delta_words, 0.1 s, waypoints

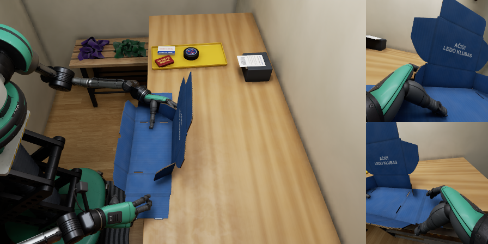R -164 871 394, 10 71 69, 100 -5 -8, 92, tips 15 -7 125, 23 100 126, 6 101 125, -10 40 66, -21 39 60. L -63 896 730, 30 49 -82, -94 31 -16, 96, tips 31 16 121, 23 -105 124, 6 -106 125, -10 -40 67, -22 -40 60. Base. Camera 1775, 0 78 63, 100 0 0

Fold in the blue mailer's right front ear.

R left 5 down 3 away 26 cw 10 tipleft 1t500499500i500500500m500500499r500500500l500500500 L left 2 down 15 near 3 tipaway 1 cw 1 tipright 2t469498497i502497498r500500499l499500500 B500500500
